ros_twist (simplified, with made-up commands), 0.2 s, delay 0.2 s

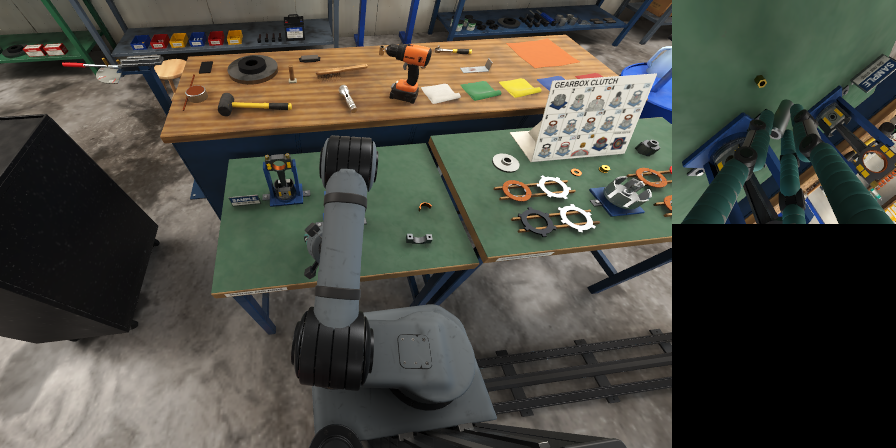R 481 180 84, 66 23 -72, -23 97 11, 24. Camera 10 160 858, 55 -7 -83, -12 -99 0

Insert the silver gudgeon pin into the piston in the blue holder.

twist: {linear: {x: -0.004, y: -0.132, z: -0.026}, angular: {x: 1.34, y: -0.11, z: -1.35}}
gripper: {position: 0.013}
